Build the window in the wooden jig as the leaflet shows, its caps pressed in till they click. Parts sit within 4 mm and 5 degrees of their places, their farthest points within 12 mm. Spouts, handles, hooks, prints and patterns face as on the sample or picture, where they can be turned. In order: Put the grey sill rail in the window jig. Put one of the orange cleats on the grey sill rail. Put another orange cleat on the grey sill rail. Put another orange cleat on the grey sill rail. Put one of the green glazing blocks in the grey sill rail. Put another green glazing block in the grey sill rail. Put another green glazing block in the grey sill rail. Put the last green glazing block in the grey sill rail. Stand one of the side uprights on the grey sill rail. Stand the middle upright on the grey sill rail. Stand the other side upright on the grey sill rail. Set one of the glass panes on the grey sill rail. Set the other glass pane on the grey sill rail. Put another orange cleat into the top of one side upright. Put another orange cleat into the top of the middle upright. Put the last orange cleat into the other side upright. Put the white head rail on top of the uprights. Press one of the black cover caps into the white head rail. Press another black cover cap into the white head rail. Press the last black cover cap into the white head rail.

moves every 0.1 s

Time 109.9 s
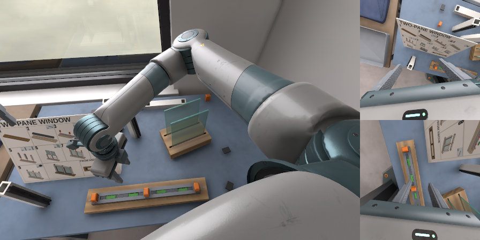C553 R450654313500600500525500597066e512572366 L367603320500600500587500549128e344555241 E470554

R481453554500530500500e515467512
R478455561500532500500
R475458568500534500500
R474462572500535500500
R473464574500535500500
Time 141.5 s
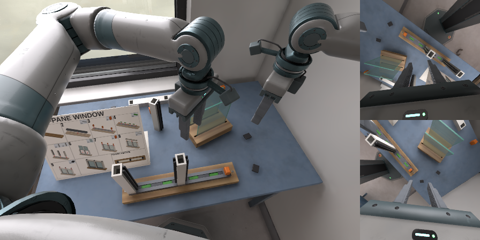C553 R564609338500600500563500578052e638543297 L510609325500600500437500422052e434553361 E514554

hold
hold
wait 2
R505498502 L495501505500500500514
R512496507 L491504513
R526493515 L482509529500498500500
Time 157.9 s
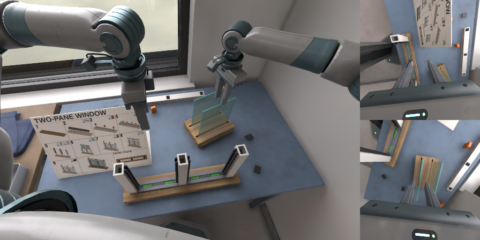C553 R543635377500600500455500589032e606558321 L474608334501600500485500599052e391546348 E514554

hold
hold
hold
R500504499
R501510499
R502520498
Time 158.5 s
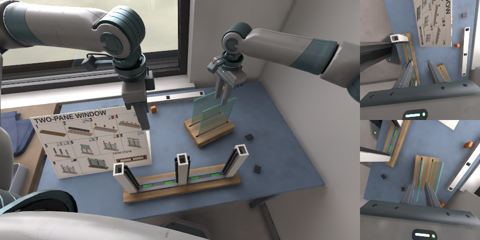C553 R543637377500600500455500589032e606559321 L475608334501600500485500599052e391546349 E514554

R502528498
R502531498
R501529499
R501523499
R501517498
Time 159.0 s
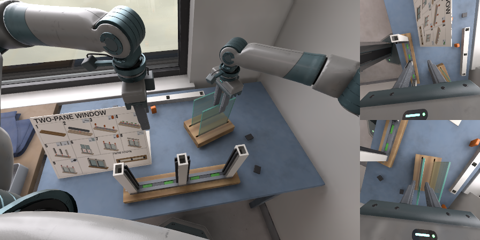C553 R544648377500600500455500589032e605565320 L475608334501600500485500599052e391546349 E514554

R501510498
hold
hold
R501499499500500500468
hold
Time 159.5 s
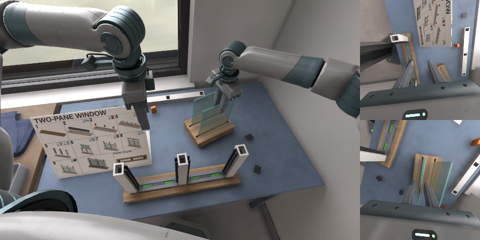C553 R544650377500600500455500589011e605567320 L475608334501600500485500599052e391546349 E514554

hold
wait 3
R500492499
R500485499
R500475499
R500467498e502481502 L501499498
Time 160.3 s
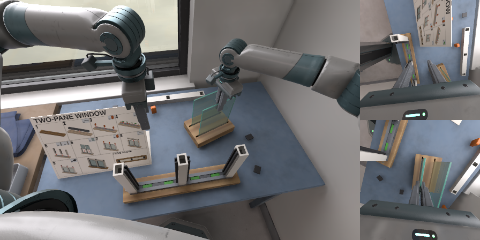C553 R544647377500600500455500589006e605566320 L475608334501600500485500599052e391546348 E514554

R500461495e504478501
R499457491e506475500
R496449480500502500500e508473499
R493443466500504500500e513471496
R489437454500507500500e517467493
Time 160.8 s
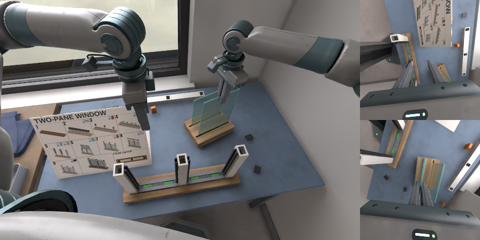C553 R542631372500600500456500590006e609556319 L475609334501600500485500599052e391547348 E514554

R488435446500509500500e516465492 Le501501500
R487436441500510500500e513465493
R487437439500511500500e510463493
R486438438500511500500e508462493
R486438438500512501500e505461493
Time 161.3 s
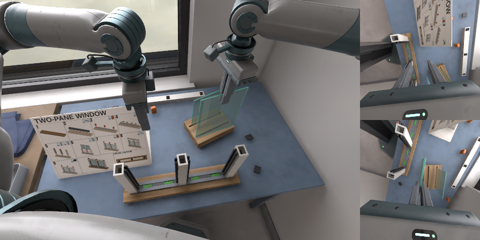C553 R537606351500600500469500595006e614542316 L475609334501600500485500599052e391547349 E514554

R486438437499512501500e503460493
R486440436499511500500e499459494
R486444437500510500500e496458494
R486450441500508500500e494460494
R489462450e494468495
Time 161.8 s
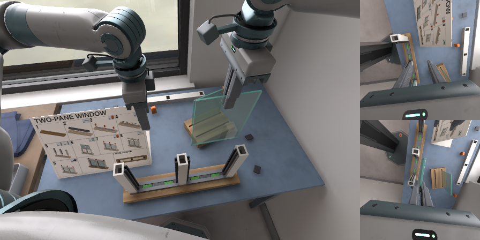C553 R531585328500600500483500598006e614525314 L475609334501600500485500599052e391547349 E514554

R491476460500503500500e494478497
R495492473e496490499
R497504484
R499508493
R500508496
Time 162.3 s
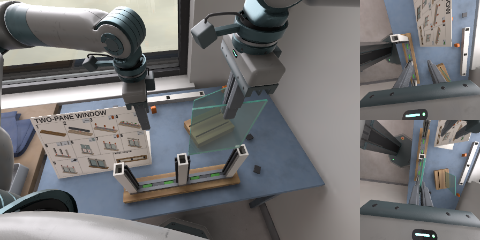C553 R528581317500600500485500599006e612520314 L475609335501600500485500599052e391547349 E514554

R500504498
hold
R500499498
hold
hold
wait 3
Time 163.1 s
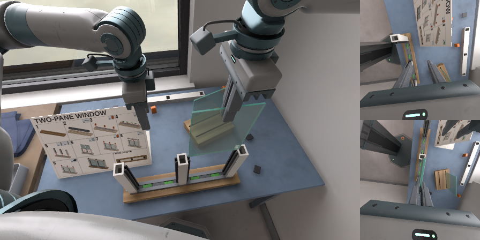C553 R528583317500600500485500599006e612521314 L475609335501600500485500599052e391547349 E514554

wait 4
R500499499
R500500499
R499503499
R500505498
R500506498
R501506498
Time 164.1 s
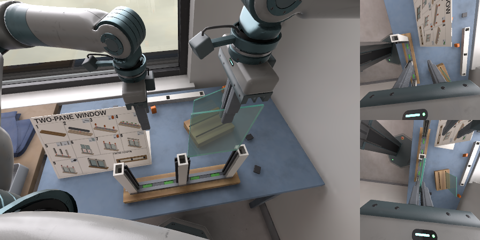C553 R528585317500600500485500599006e612523314 L475609335501600500485500599052e391547349 E514554

R501505498
R500504498
R500502498
hold
hold
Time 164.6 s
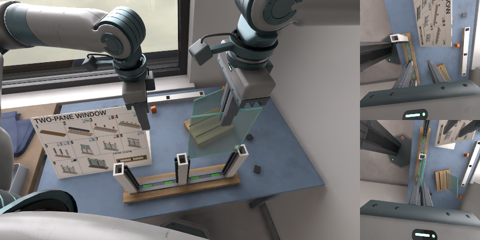C553 R528587317500600500485500599006e612524315 L475609335501600500485500599052e391547349 E514554

hold
R501508498
R501520498
R501535498
R501545499
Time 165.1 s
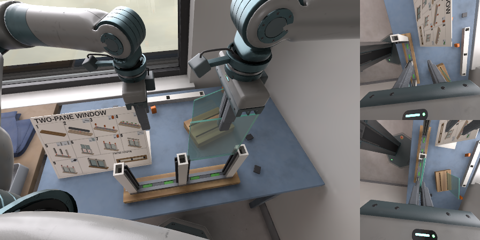C553 R528594317500600500485500599006e612528316 L475609335501600500485500599052e391547349 E514554

R501553499
R500557498
R500559498
R500560498
R500558498
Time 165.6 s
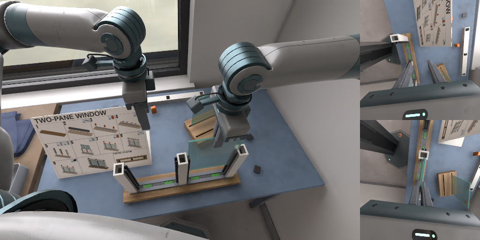C553 R528618317500600500485500599006e612545318 L475609335501600500485500599052e391547349 E514554

R500554498e499538500
R501548498
R501541498
R501534498
R501528498
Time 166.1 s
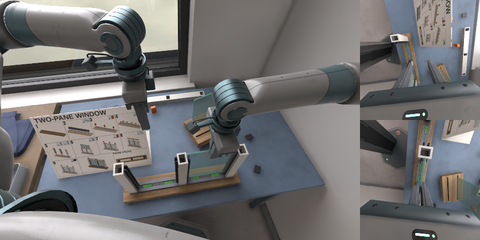C553 R528636317500600500485500599006e612559318 L475608335501600500485500599052e391547349 E514554

R500522498
R500517498
hold
hold
R501500498
hold
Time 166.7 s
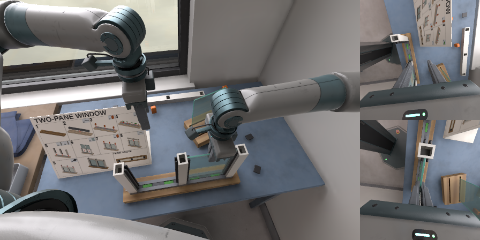C553 R528642317500600500485500599006e612564317 L475608335501600500485500599052e391547349 E514554

hold
R501499499
R501500499500500500514
hold
hold
hold
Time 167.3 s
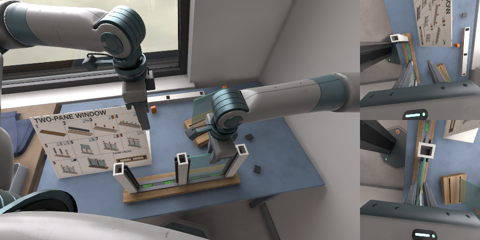C553 R528642317500600500485500599020e612564317 L475608335501600500485500599052e391547349 E514554

hold
hold
R500492498 L494498500500499501500
R500485498 L485497502500497501500
R500476498 L468494506500489500500
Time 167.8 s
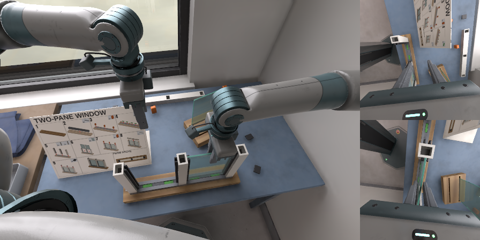C553 R528640317500600500485500599020e611563317 L472608335500600500484500599052e390546348 E514554

R500471500 L452492510500481500500e447495464
R500468504 L438490513500471500500
R501469512 L430489515500464500500
R503474531500498500500 L427489516500459500500
R506479551500495500500 L428489516500459501500
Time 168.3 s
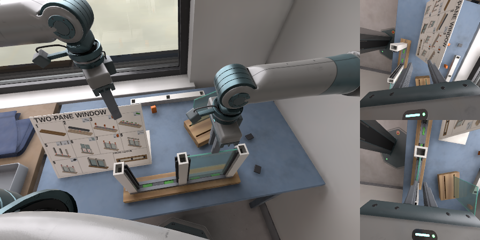C553 R529628323500600500484500599020e613554318 L448604342501600500444501583052e367545330 E514554

R508485568500492500500e499485501 L434490515500463501500
R509490578500490500512e493489504 L443491513501471501500
R509494583500489500500e488491507 L457492510501480501500
R508496585500488500500 L469494506
R508498586501488500500 L481496503500495501500
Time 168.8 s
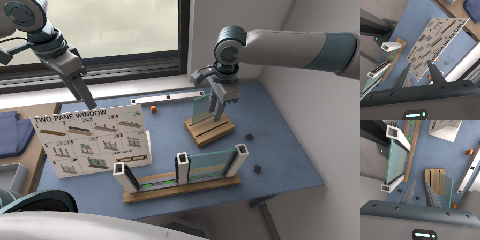C553 R532625354500600499471501596032e610550320 L428601347501600500420500561052e352545311 E514554

R508499586501488500500 L489497502
R509503584502488500500 L494498500
R509507580502489500500e460507516
R507511569502492500500e459508515
R506515556502495500500
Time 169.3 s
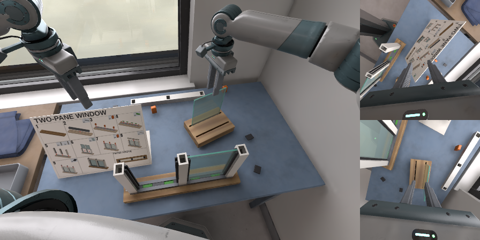C553 R535628385500600499457501591032e597552325 L426602347500600500420500560052e351546309 E514554

R504519536502497500500
R503520519 L501499499
R502516507
R501512501
hold
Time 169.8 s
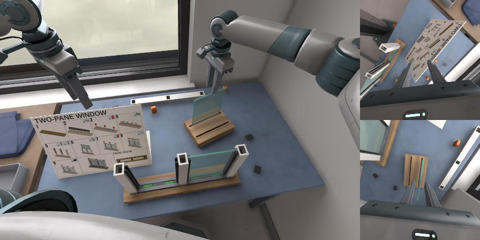C553 R536634392500600500456500590032e590556327 L426602347500600500420500560052e351546309 E514554

R500503499
R500501499
hold
hold
hold
R501503498
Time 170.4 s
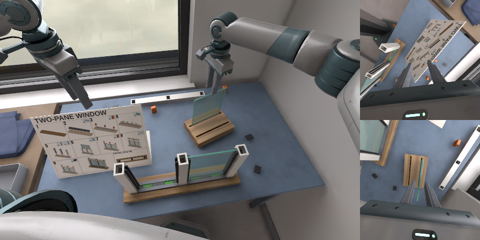C553 R536635393500600500456500590032e590557327 L426602347500600500420500560052e351546309 E514554

R501509498
R501519499500499500500
R501527499
R501531499
R501530499
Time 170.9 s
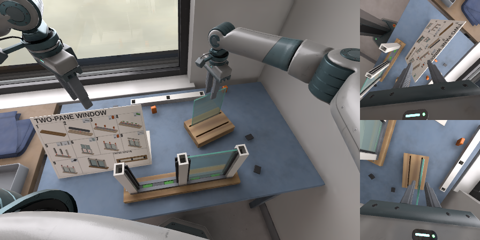C553 R536644393500600500455500589032e589562327 L426602347500600500420500560052e351546309 E514554

R501523499
R501517499e492510501
R501509499e494504501
hold
L501499498
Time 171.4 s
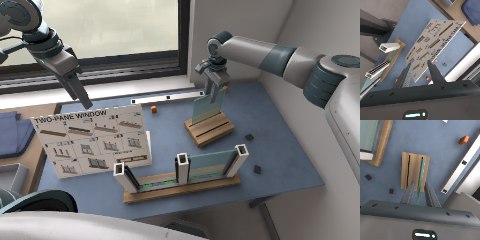C553 R536650393500600500455500589032e588566327 L426602347500600500420500560052e351546309 E514554

R500499498500500500468
hold
R501499498
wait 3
R501492499
R501484499
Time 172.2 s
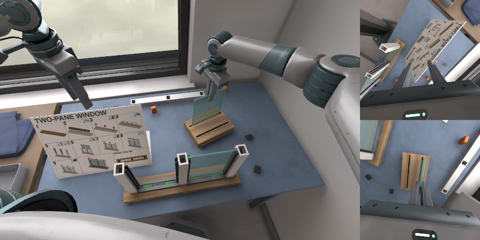C553 R536650393500600500455500589006e588565327 L426602347500600500420500560052e351546309 E514554

R501474499
R500466498
R498460495
R495458490
R486454477500501500500e507475500
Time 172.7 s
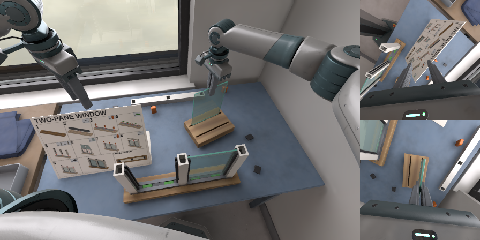C553 R535639392500600500455500589006e590559327 L426602347500600500420500560052e351546309 E514554

R477450464500502500500e509471499
R468448451500504500500e508468499
R463448443500506501500e506470499
R460449438500507501500e500470500
R459450436500508500500e494470501
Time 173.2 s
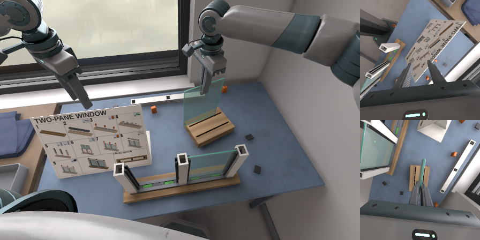C553 R523620375500600500460500592006e594548326 L426602347500600500420500560052e351546309 E514554

R458452435500508500500e489472502
R458452435499508500500e483470503
R458453435499508500500e480471503
R458453434499508500500e475468503
R458453434500508500500e470469503
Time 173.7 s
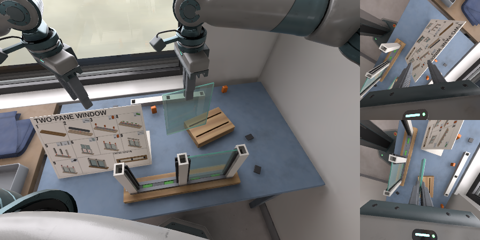C553 R506602351500600500470500596006e588535327 L426602347500600500420500560052e351546309 E514554

R457453434500508501500e467467502
R457454434500508501500e461466501
R457456434500508501500e458464499
R457459435500507500500e455463497
R459463438500506500500e453465495
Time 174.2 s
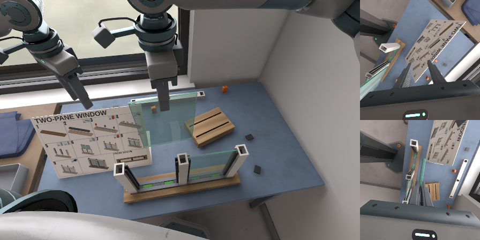C553 R489585326500600500481500598006e574522328 L426602347500600500420500560052e351546309 E514554

R465473446e458473495
R472483456e466482496
R482497470
R491506483
R497510492
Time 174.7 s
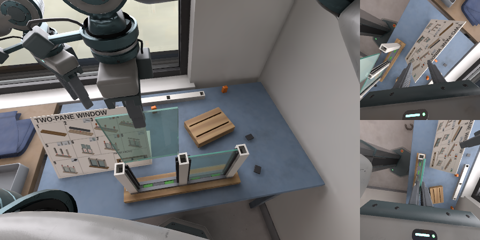C553 R479580311500600500484500599006e562514327 L426602347500600500420500560052e352546310 E514554

R500509496
hold
R500501498
R500499498
hold
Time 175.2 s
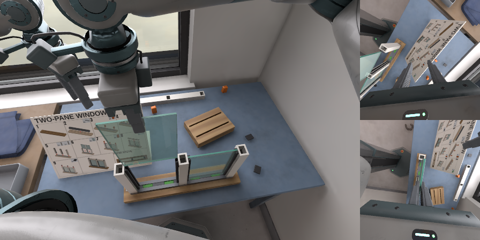C553 R478583310500600500484500599006e561516327 L426602347500600500420500560052e351546309 E514554

hold
hold
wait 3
R501498497500501500500
R501500497
R502503497
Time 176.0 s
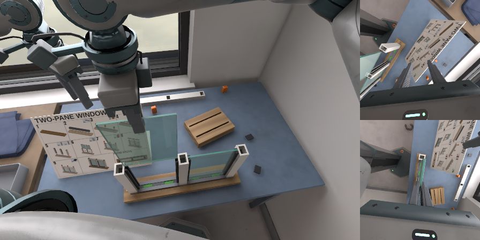C553 R478583310500600500485500599006e561516327 L426602347500600500420500560052e352546309 E514554

R501505498
R501505498
R501505498
R501505498
R501504498
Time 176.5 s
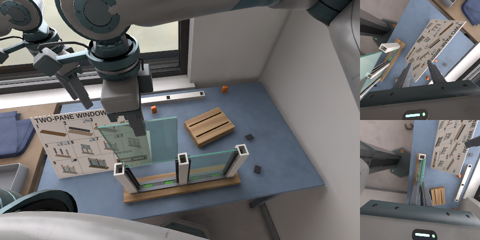C553 R478586310500600500485500599006e561518328 L426602347500600500420500560052e351546309 E514554

R501502498
hold
hold
hold
R501508498
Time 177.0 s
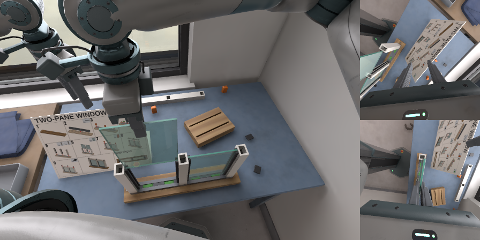C553 R478587310500600500485500599006e561519328 L426602347500600500420500560052e351546309 E514554

R501520498
R501535498
R501545499
R501553499
R501557499
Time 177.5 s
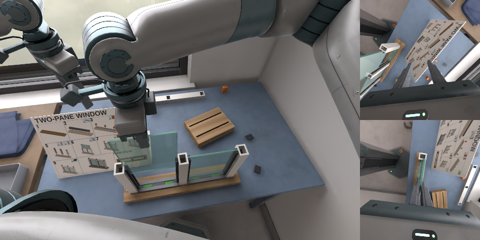C553 R478603310500600500485500599006e560527330 L426602347500600500420500560052e351546309 E514554

R501559498
R501559498e496536505
R501557498
R501554498
R501548498
